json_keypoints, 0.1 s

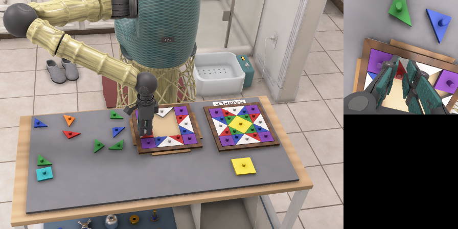R 606 -157 904, 1 0 -100, -100 0 -1, 19. Base. Camera 1800 -341 2124, -71 17 -68, 18 98 6
{"arm": {"points": [604.8, -157.1, 1024.2, 624.9, -157.0, 904.3, 586.1, -157.2, 904.1]}, "base": [0.0, 0.0, 0.000]}

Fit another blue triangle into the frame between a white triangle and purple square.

{"arm": {"points": [595.8, -184.2, 1037.3, 615.8, -184.8, 917.4, 577.0, -183.5, 917.3]}, "base": [0.1, 0.0, 0.000]}
